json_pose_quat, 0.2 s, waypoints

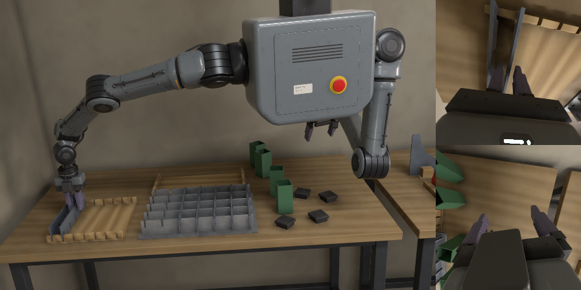R 408 -210 169, 43 4 -90, 15 -99 2, 94. L 319 747 51, 0 0 -100, -18 -98 0, 24. Base. Camera -1113 415 742, 93 -13 -34, -17 -98 -8
{"right": {"position": [0.408, -0.210, 0.169], "rotation": [0.005, -0.972, -0.074, -0.223], "gripper": 0.094}, "left": {"position": [0.319, 0.747, 0.051], "rotation": [0.001, -0.996, 0.089, 0.000], "gripper": 0.024}, "base": [0.000, 0.000, 0.000]}

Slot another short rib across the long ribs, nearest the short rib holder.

{"left": {"gripper": 0.000}}
